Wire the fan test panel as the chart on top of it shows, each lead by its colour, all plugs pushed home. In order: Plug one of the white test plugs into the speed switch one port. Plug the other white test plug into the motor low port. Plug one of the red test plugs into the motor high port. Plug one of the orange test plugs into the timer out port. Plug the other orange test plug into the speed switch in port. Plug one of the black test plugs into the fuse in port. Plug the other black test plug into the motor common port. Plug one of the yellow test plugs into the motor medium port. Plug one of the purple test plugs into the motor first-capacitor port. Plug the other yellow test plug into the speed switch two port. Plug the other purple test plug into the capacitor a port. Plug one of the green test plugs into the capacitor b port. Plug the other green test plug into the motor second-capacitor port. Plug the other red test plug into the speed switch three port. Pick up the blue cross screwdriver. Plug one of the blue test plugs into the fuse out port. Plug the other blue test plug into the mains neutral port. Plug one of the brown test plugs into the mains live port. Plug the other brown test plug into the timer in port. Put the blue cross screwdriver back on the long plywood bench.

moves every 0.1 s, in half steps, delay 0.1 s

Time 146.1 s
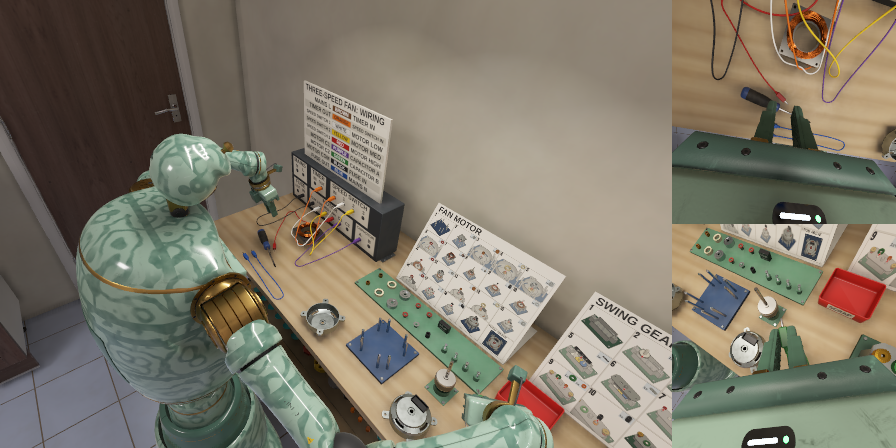C537 R585688354515574566598500479011e509676316 L450694521519597516562500422022e370644535

R510392498507526499500e506456478
R510392498505526498500
R510390503505526498500
R509392504505524498500
R508392506504524497500
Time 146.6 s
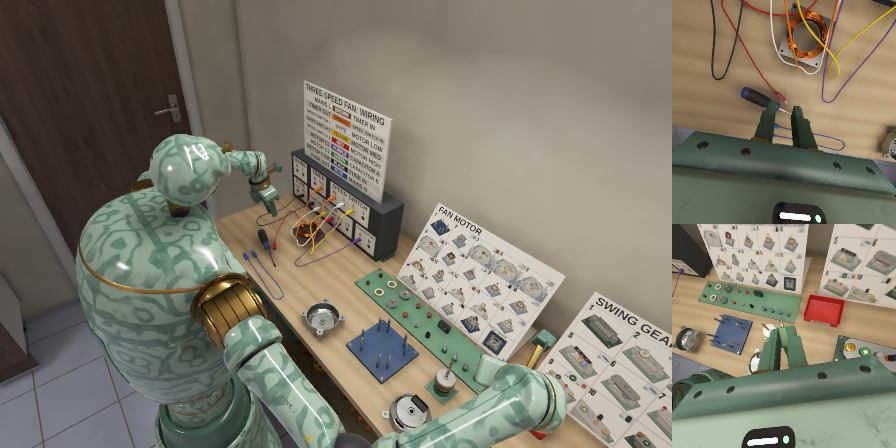C537 R587658354531570564590500456011e511662310 L450694521519597516562500422022e370644535

R507392508504526495500
R507392508504526495500
R506392510504526495500
R506392510504526495500
R506392510504526495500
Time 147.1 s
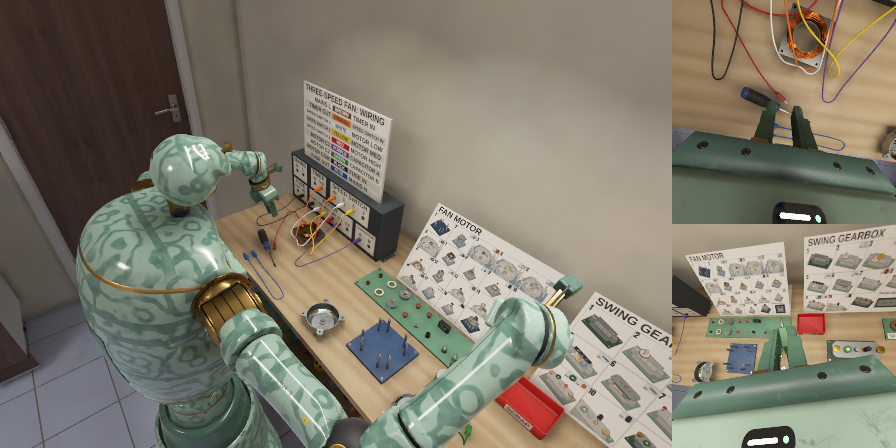C537 R589628356548567556576500435011e511640306 L450694521519597516562500422022e370644535

R507392508504526495500
R506392510504524495500
R506392510504524495500
R506394510503524495500
R505410509502518496500
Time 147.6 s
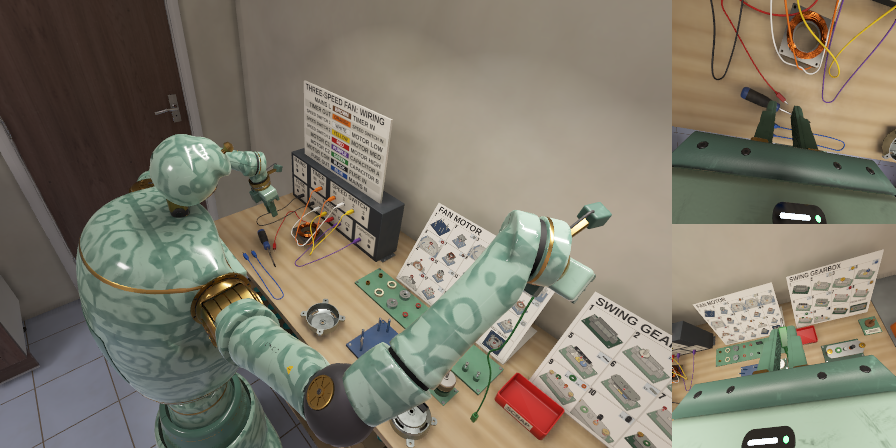C537 R591602358561564547561500420011e506611309 L450694521519597516562500422022e370644535

R504434506
R504466502501502498500
hold
R499498497
hold
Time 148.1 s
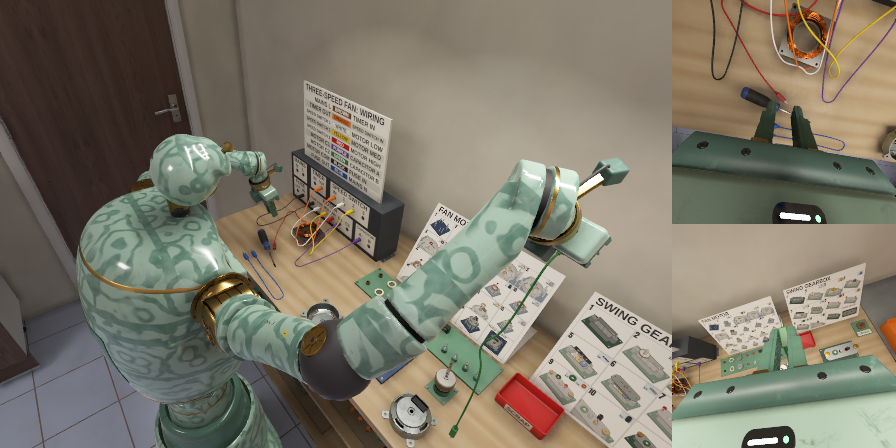C537 R592587360566562542554500416011e504599316 L450694521519597516562500422022e370644535

hold
hold
hold
R499500497
hold
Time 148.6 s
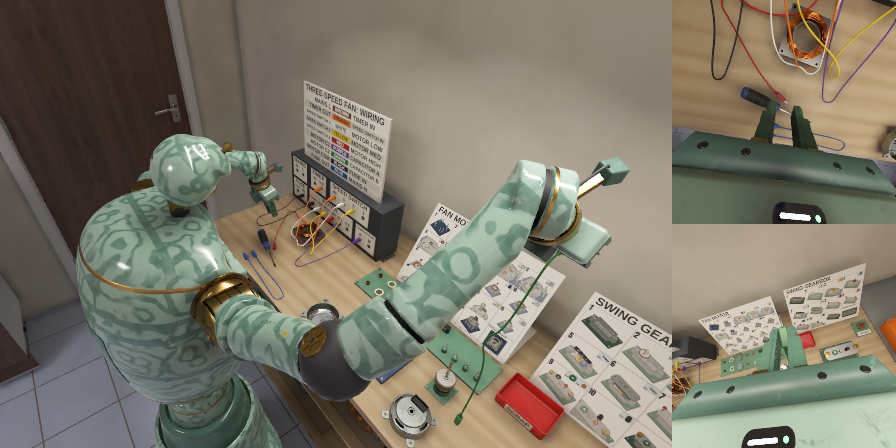C537 R592587360566562542554500416011e504599316 L450694521519597516562500422022e370644535

hold
hold
R500500500
hold
hold
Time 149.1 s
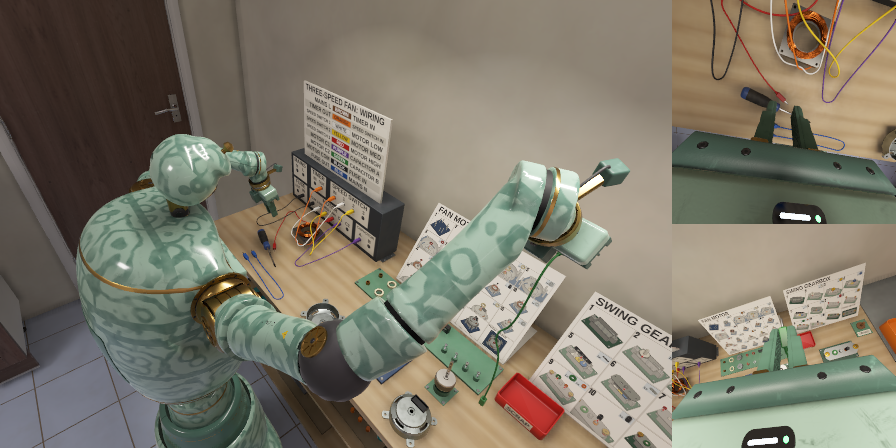C537 R592588360566562542554500416011e504599316 L450694521519597516562500422022e370644535

hold
hold
hold
hold
hold
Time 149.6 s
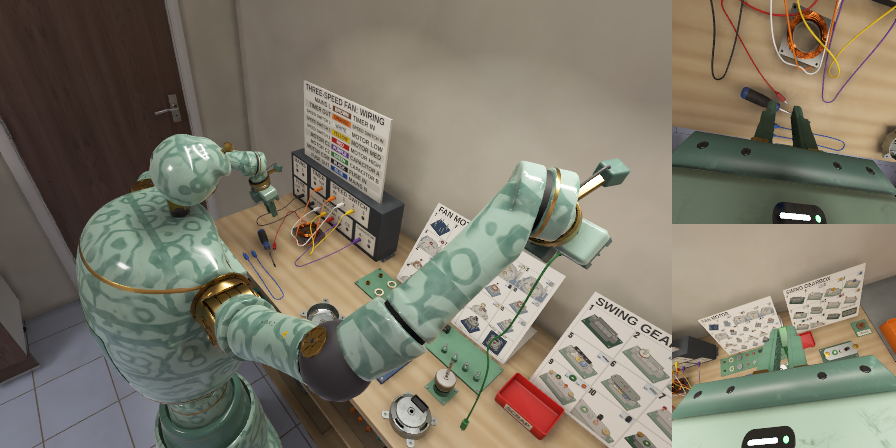C537 R592588360566562542554500416011e504599316 L450694521519597516562500422022e370644535

hold
hold
hold
hold
hold
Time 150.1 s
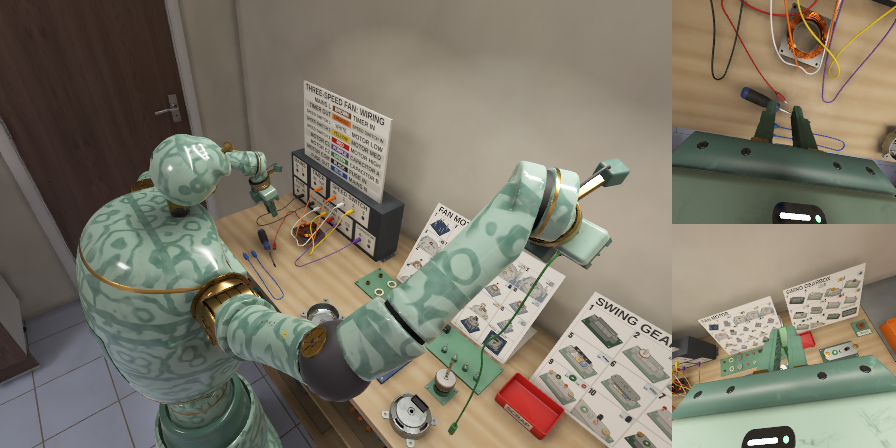C537 R592588360566562542554500416011e504599316 L450694521519597516562500422022e370644535

hold
hold
hold
hold
hold
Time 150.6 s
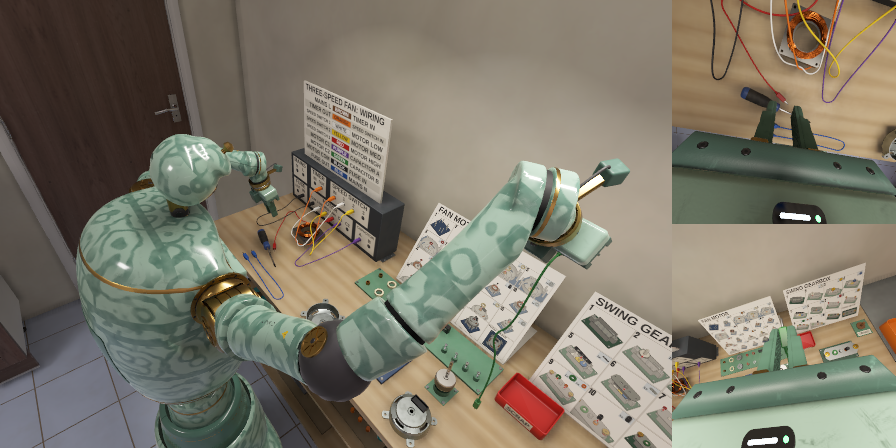C537 R592588360566562542554500416011e504599316 L450694521519597516562500422022e370644535

hold
hold
hold
hold
hold
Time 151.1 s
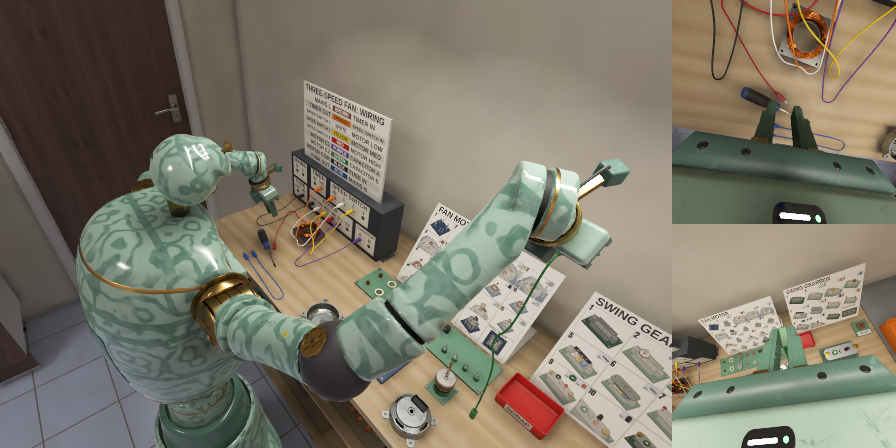C537 R592588360566562542554500416011e504599316 L450694521519597516562500422022e370644535

hold
hold
hold
hold
hold
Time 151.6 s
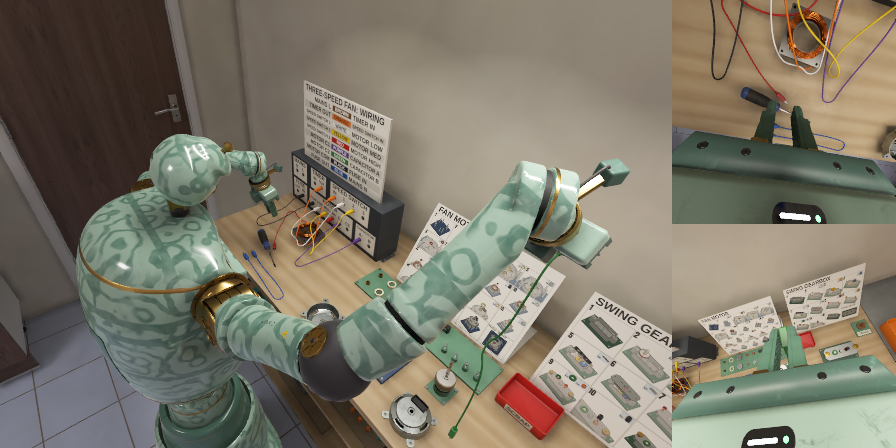C537 R592588360566562542554500416011e504599316 L450694521519597516562500422022e370644535

hold
hold
hold
hold
hold
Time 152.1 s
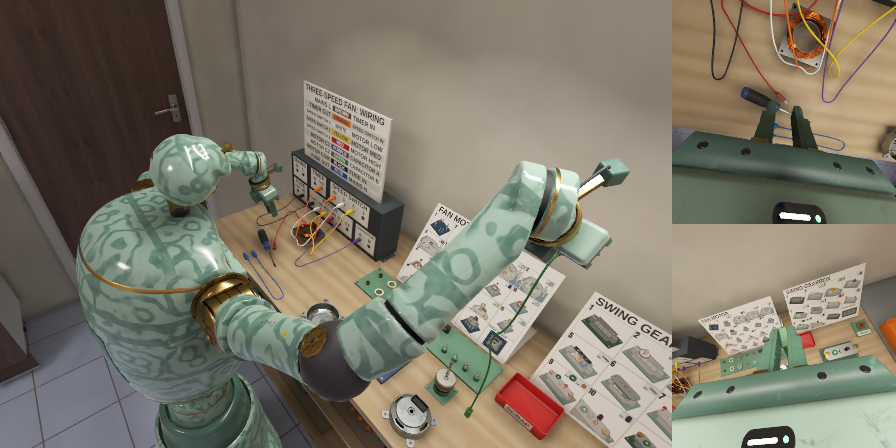C537 R592588360566562542554500416011e504599316 L450694521519597516562500422022e370644535

hold
hold
hold
hold
hold
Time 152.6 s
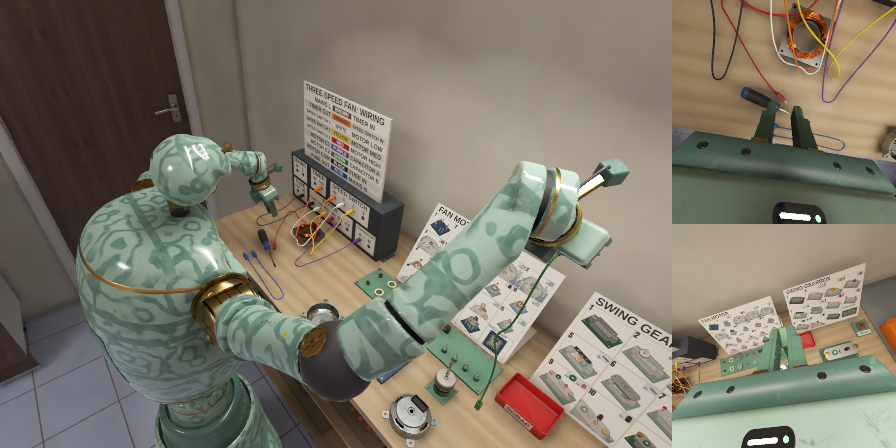C537 R592588360566562542554500416011e504599316 L450694521519597516562500422022e370644535

hold
hold
hold
hold
hold
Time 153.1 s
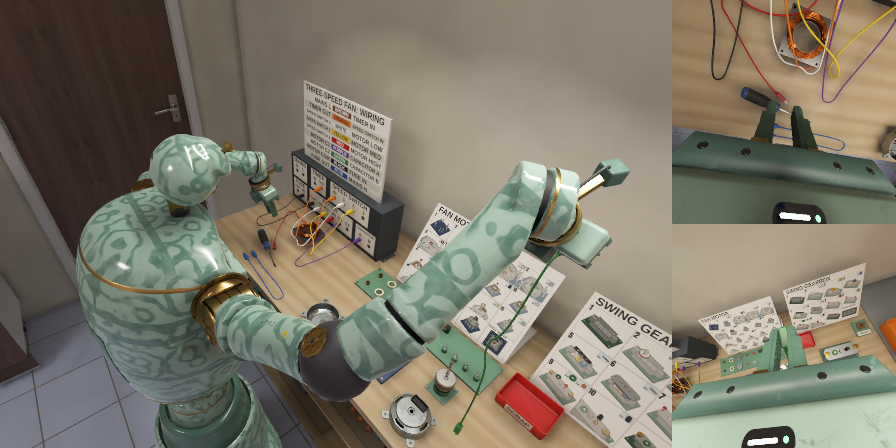C537 R592588360566562542554500416011e504599316 L450694521519597516562500422022e370644535

hold
hold
hold
hold
hold
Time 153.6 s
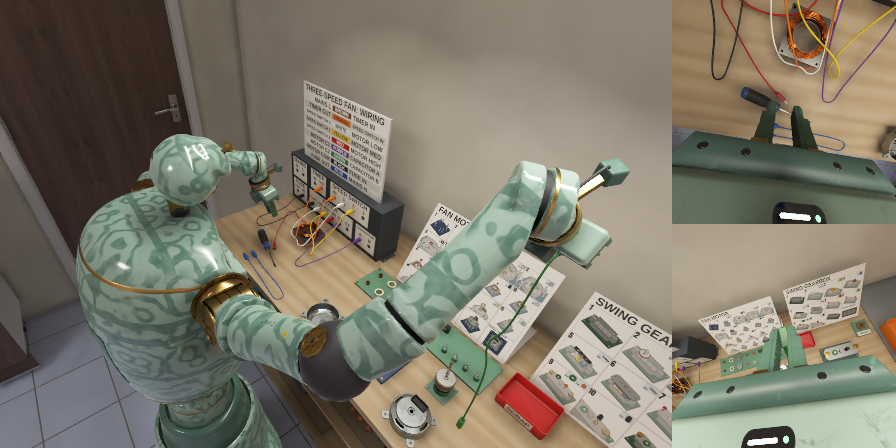C537 R592588360566562542554500416011e504599316 L450694521519597516562500422022e370644535

hold
hold
hold
hold
hold
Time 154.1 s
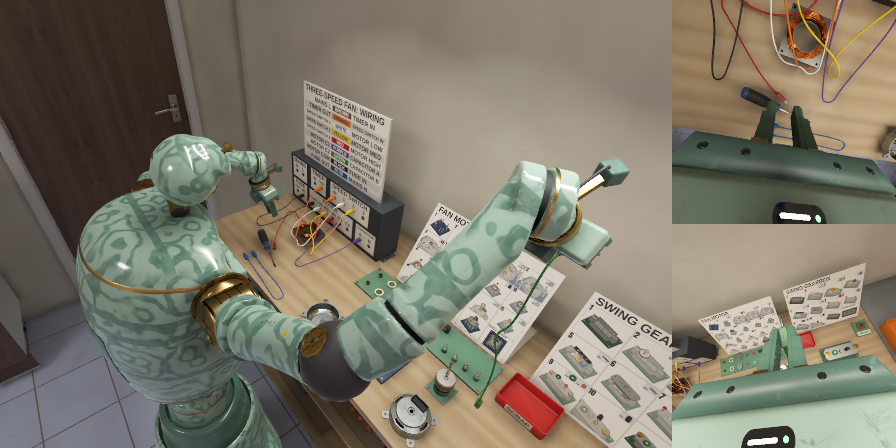C537 R592588360566562542554500416011e504599316 L450694521519597516562500422022e370644535

hold
hold
hold
hold
hold
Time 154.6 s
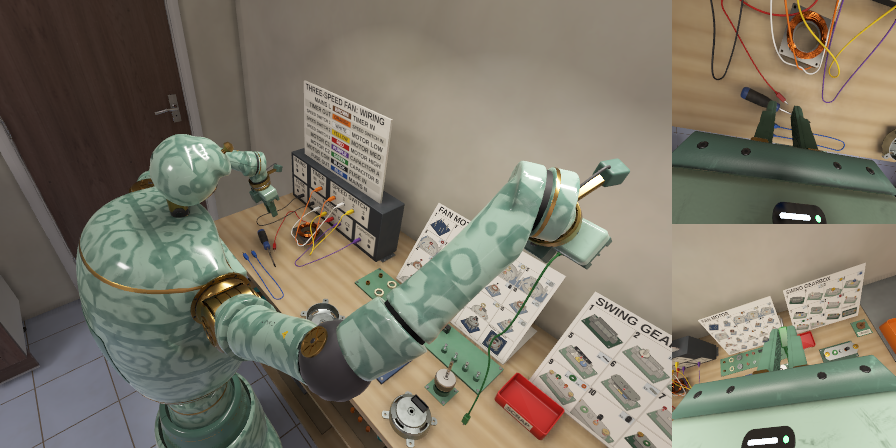C537 R592588360566562542554500416011e504599316 L450694521519597516562500422022e370644535

hold
hold
hold
hold
hold
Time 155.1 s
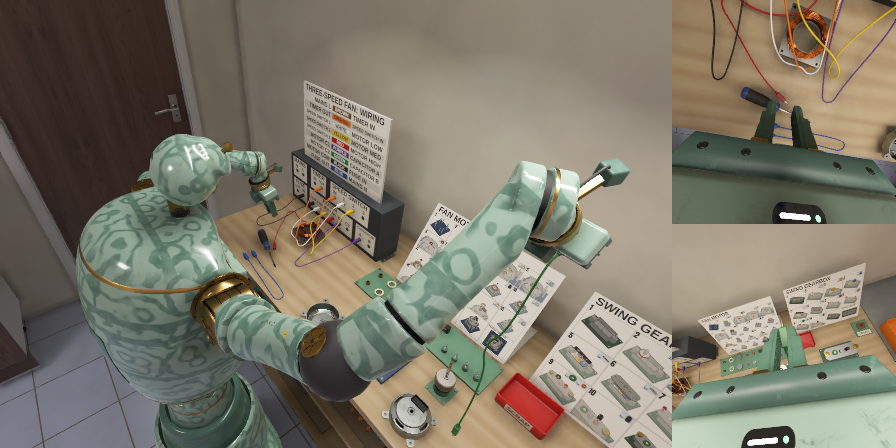C537 R592588360566562542554500416011e504599316 L450694521519597516562500422022e370644535

hold
hold
hold
hold
hold
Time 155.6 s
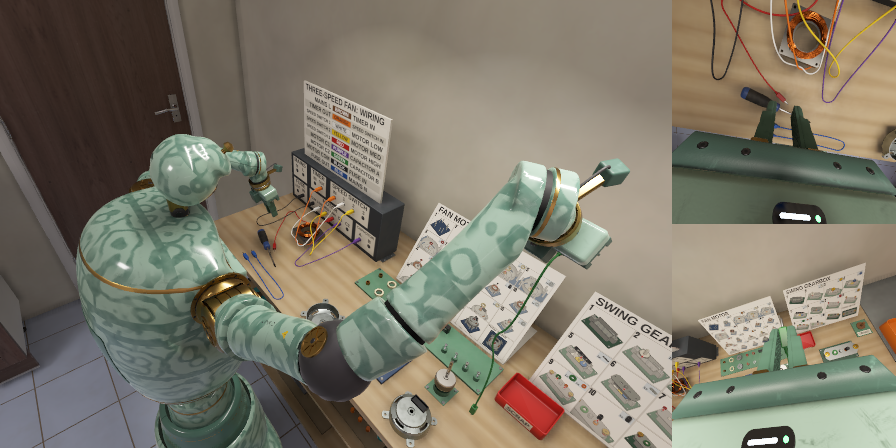C537 R592588360566562542554500416011e504599316 L450694521519597516562500422022e370644535

hold
hold
hold
hold
Re491488500
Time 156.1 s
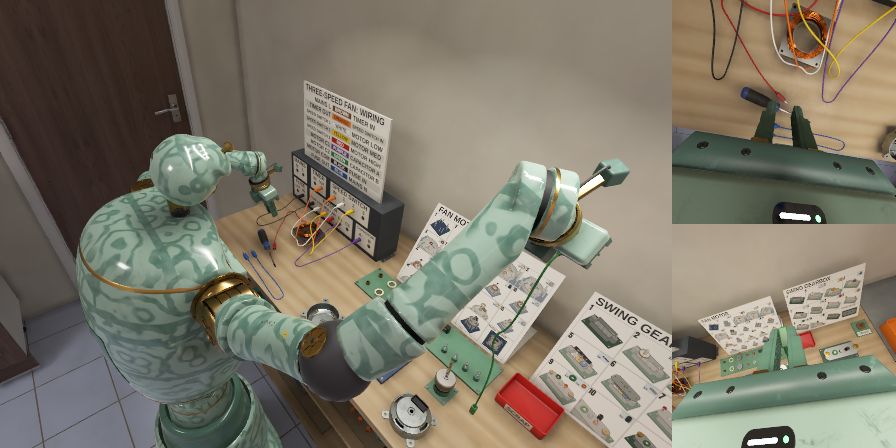C537 R592588360566562542554500416011e504599316 L450694521519597516562500422022e370644535

R498498499
R491494500507500490500e483510476
R485492499516500476500
R478488500524498465500
R472484502529496458500
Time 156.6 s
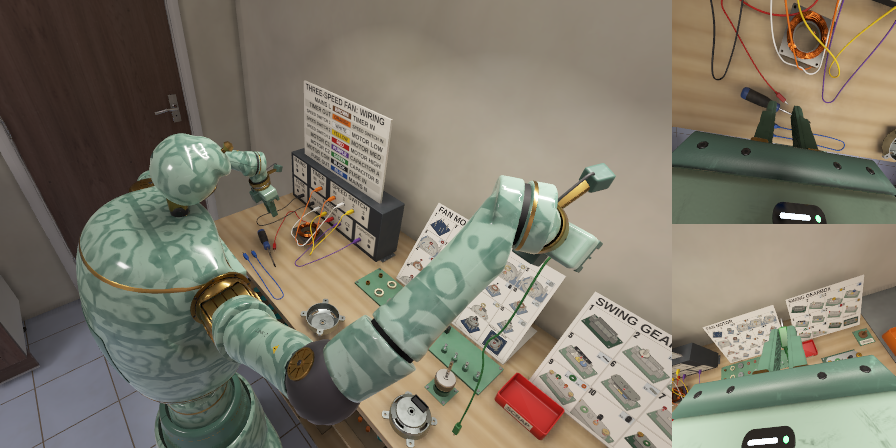C537 R590586360573551546554500416011e500602310 L450694521519597516562500422022e370644535

R471482506531496455500
R471480510531496453500
R472480513532496451500e594684567
R472480511534498452500e575658589
R474484503532500456500e548630590
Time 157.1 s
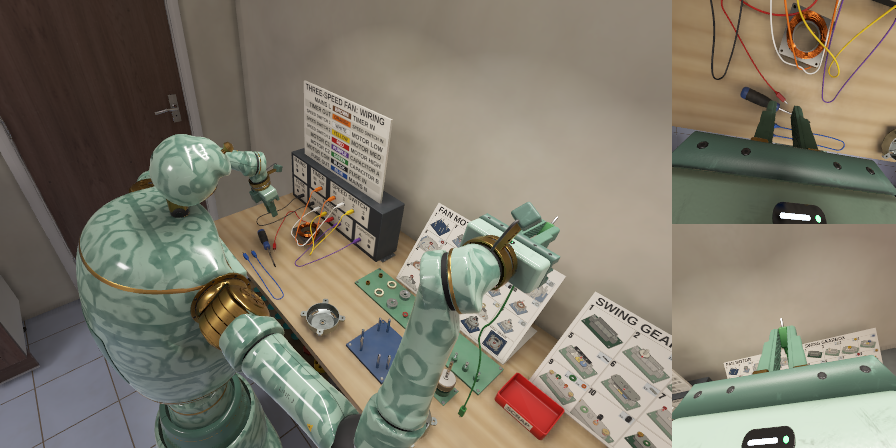C537 R582581362582499557557500418011e514644309 L450694521519597516562500422022e370644535

R472484502532498457500
R466492526520500472500
R459498558
R450500580e507496508
R445500587e510484507
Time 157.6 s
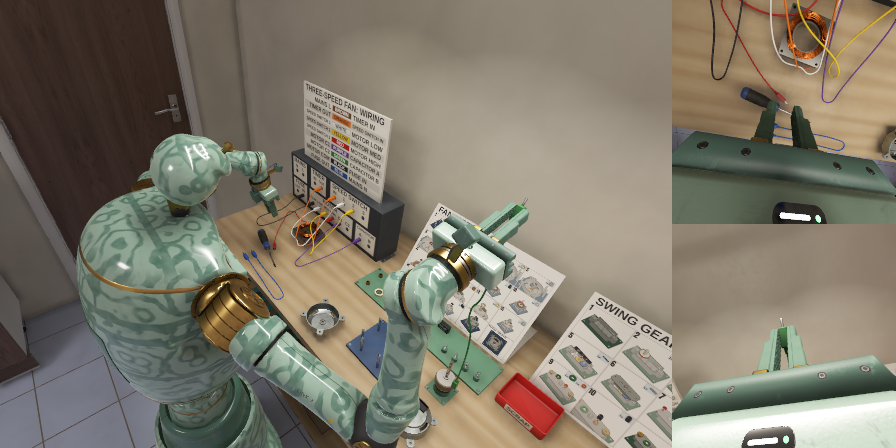C537 R573578369577468555558500418011e522666326 L450694521519597516562500422022e370644535

R445500591496498505500e510460494
R445498591493498510500e509428478
R445500587489498514500e511412481
R450504580488498516500e516412503
R455510580487498518500e531430546
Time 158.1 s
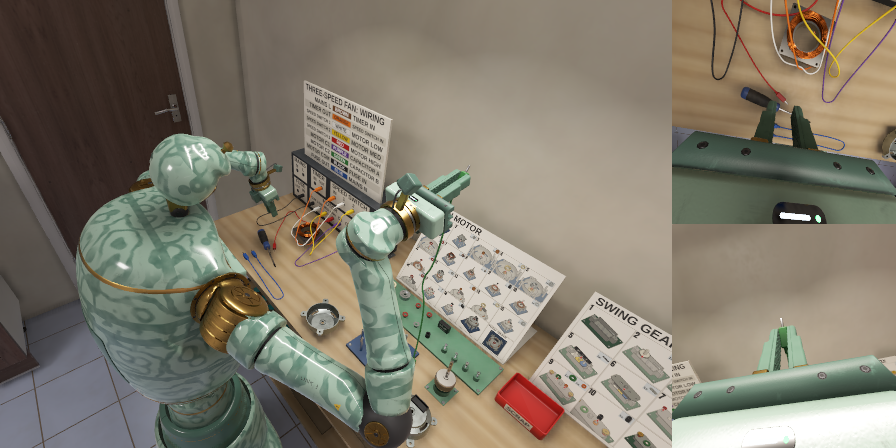C537 R556578396579477556558500418011e525652324 L450694521519597516562500422022e370644535

R455514589487498518500
R454516596484498519500
R453518597485498517500
R455526594485498517500
R460538592487498518500
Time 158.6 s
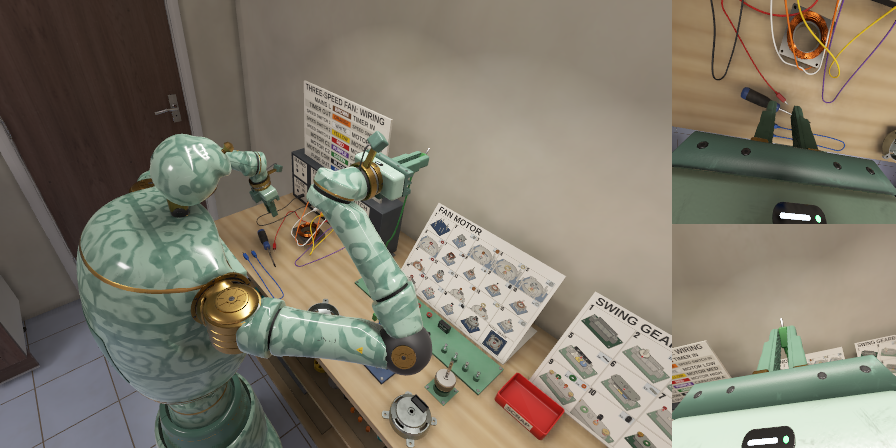C537 R544583421581498559559500419011e534635346 L450694521519597516562500422022e371644535

R467552586486498520500
R471566579486498520500
R475578566486498520500
R479590552485498517500e501516538
R480598546484498519500
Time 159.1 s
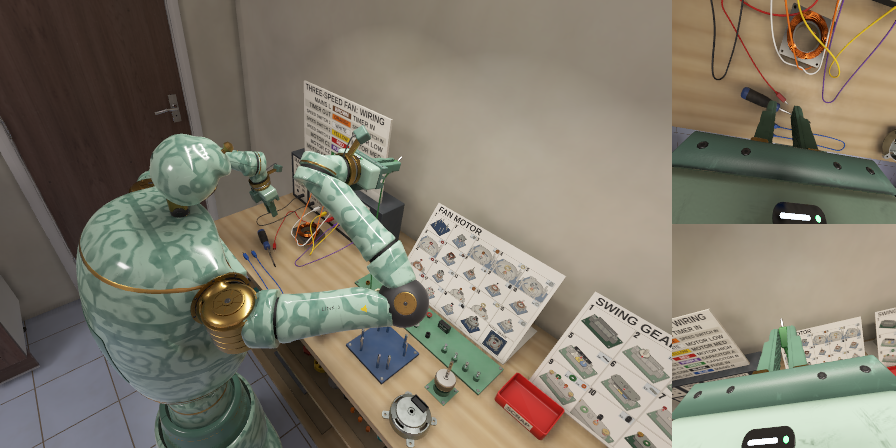C537 R536601442578521558560500420011e535628365 L450694521519597516562500422022e370644535

R480600546486498520500
R477596547486500520500
R472594549486498520500
R469592550486498520500e494526548
R469592550485498517500e493532552
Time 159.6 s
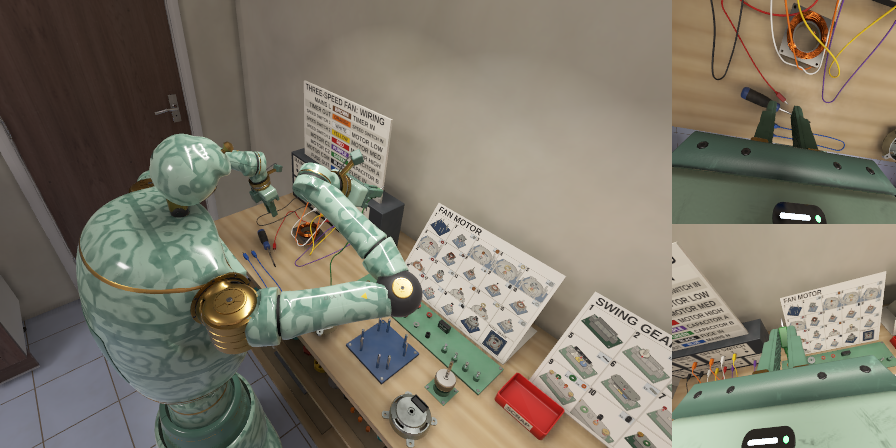C537 R530628456572542555561500420011e535633375 L450694521519597516562500422022e370644535

R470592552485498517500e491534551
R469592551486498520500e486534551
R469592550486498520500e482540551
R471592546487498518500e482546547
R472594544487498518500e480550541
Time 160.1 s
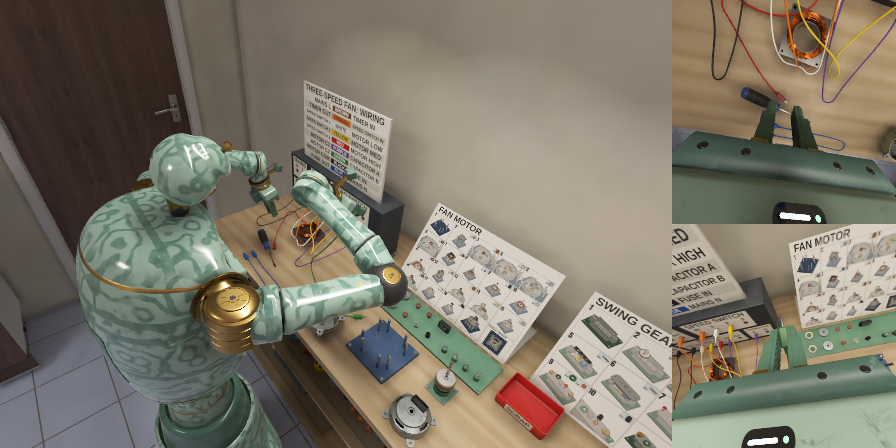C537 R522654470562562548561500421011e531642389 L450694521519597516562500422022e370644535

R477596544487498518500e477554538
R478598541487498518500e475556534
R478600536489498514500e475558528
R481598535493498510500e471564524
R484598534497500505500e466572519
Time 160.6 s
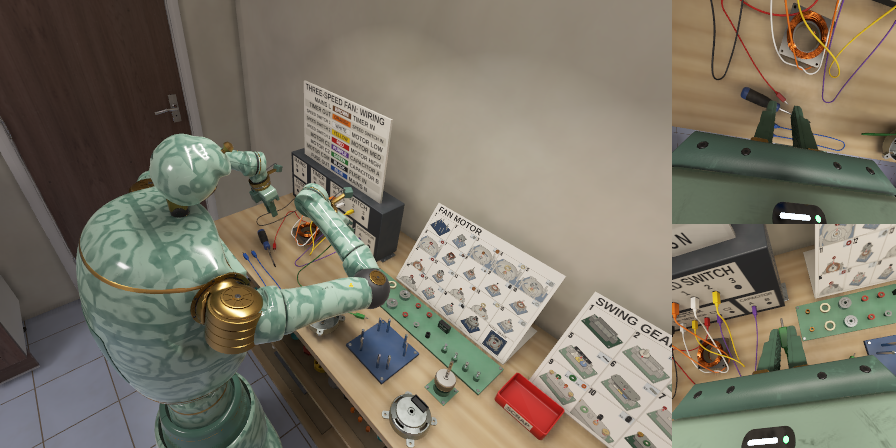C537 R516681482551576540562499421011e525657399 L450694521519597516562500422022e370644535

R488596534
R493596537
R506594538
R524588543
R540572546
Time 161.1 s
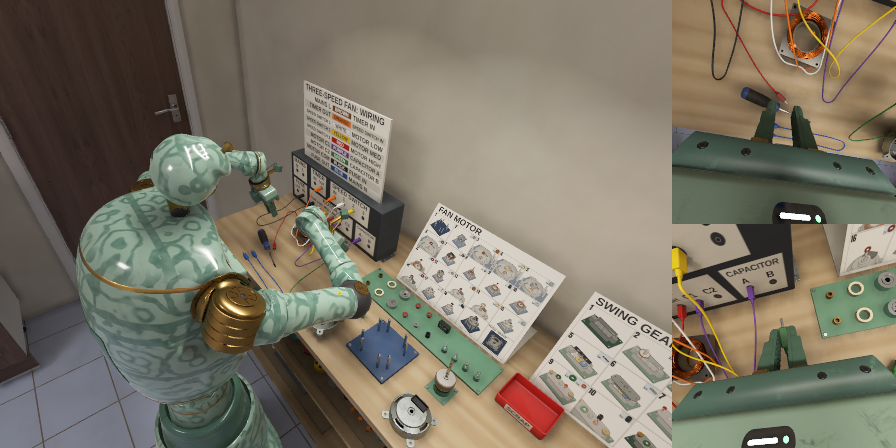C537 R516708492550577539562499421011e516673404 L450694521519597516562500422022e370644535

R551552547
R548530539e490488520
R536510526
R522498515
R514494509
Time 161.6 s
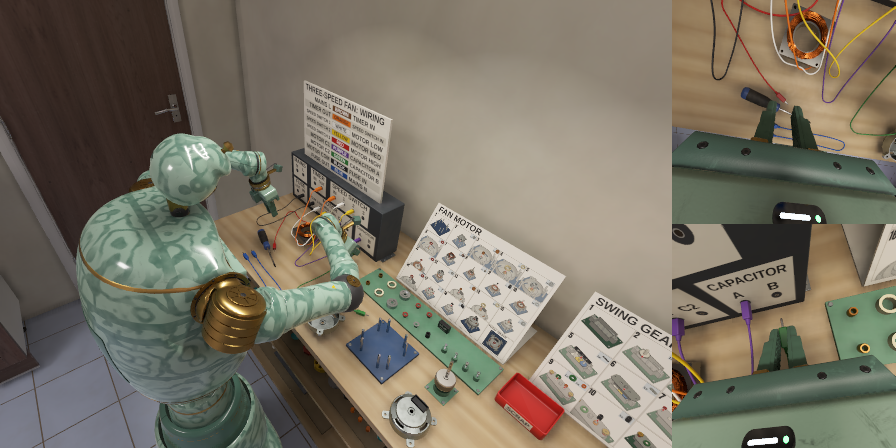C537 R526719502550577539562500421011e512673409 L450694521519597516562500422022e370644535

hold
hold
hold
hold
R505494498
R508488497
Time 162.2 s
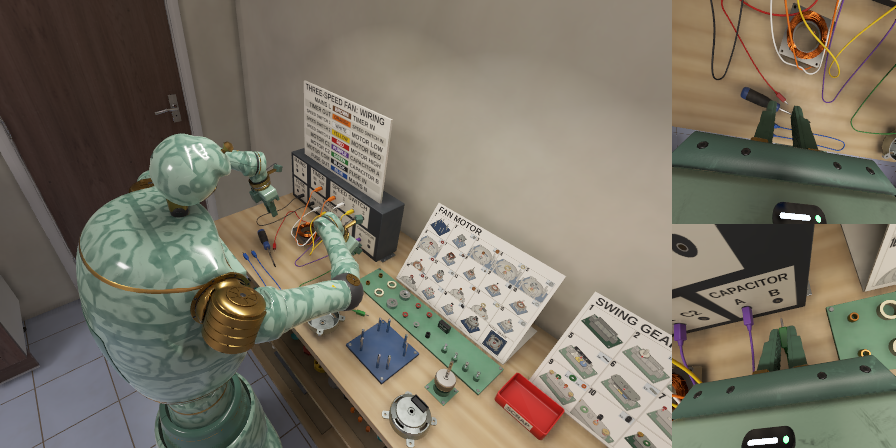C537 R528718503550577540562500422011e512672410 L450694521519597516562500422022e370644535

R506490496
hold
hold
hold
R511512514496500503500
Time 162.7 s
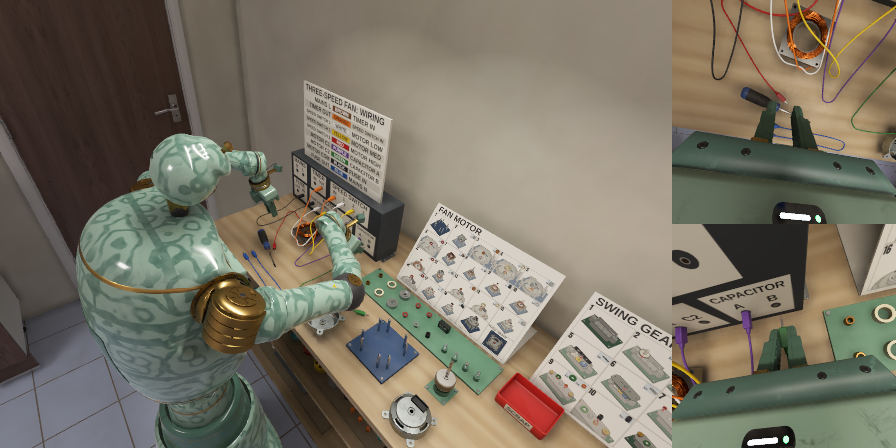C537 R529717503550577540562500422011e512672410 L450694521519597516562500422022e370644535

R524522529496500505500
R523514526498500504500
R516502517
R516496512
R515496510
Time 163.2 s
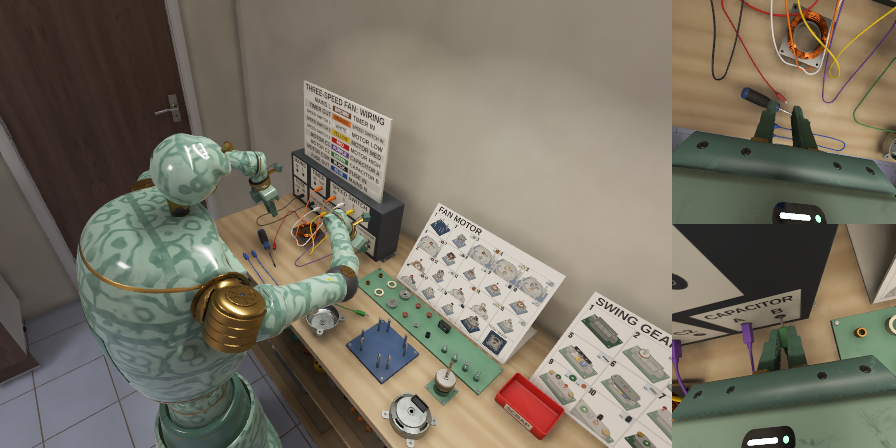C537 R534720508549579538562500421011e508670415 L450694521519597516562500422022e370644535

R513498506
hold
hold
R510500507
R516504512
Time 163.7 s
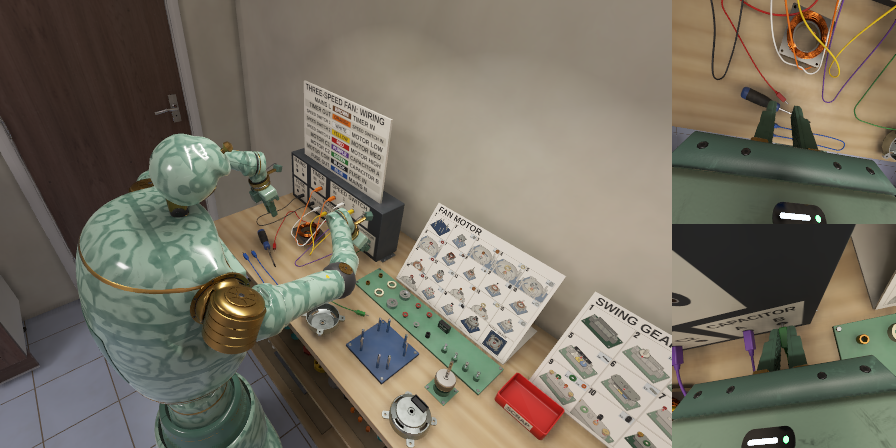C537 R535720510548579538562500422011e507669417 L450694521519597516562500422022e370644535

R518504513
R517506510
hold
hold
R509502504
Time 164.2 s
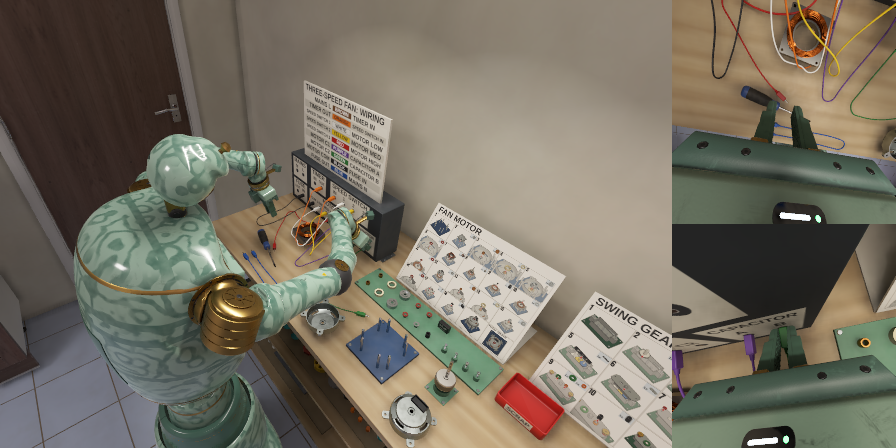C537 R536720511548579538562500422011e505668419 L449693521520597516562500422022e370644535

R503500499
hold
hold
R502500501
hold
